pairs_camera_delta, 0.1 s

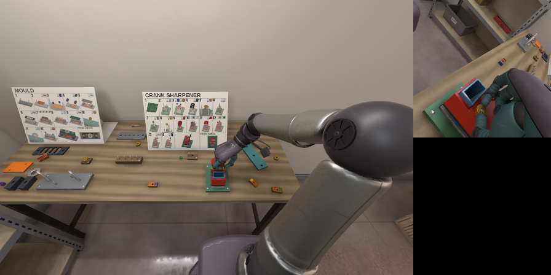R 67 130 645, -9 73 68, -93 18 -31, 5, tips 17 33 107, 18 61 109, 6 44 63, -10 41 57, -21 40 52. Base. Head 0 45. Camera 1417, 0 -71 -71

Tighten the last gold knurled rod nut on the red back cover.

position x=+0 y=+0 z=+2 rotation rx=-0.6 ry=+4.3 rz=+4.2 grip=-5 thumb thumb_x=+3 thumb_y=+15 thumb_z=-9 index index_x=+3 index_y=-15 index_z=-9 middle middle_x=+0 middle_y=+1 middle_z=-1 ring ring_x=+0 ring_y=+1 ring_z=-1 little little_x=+0 little_y=+0 little_z=+0 | base forward=+0 left=+0 turn_left=+0.0
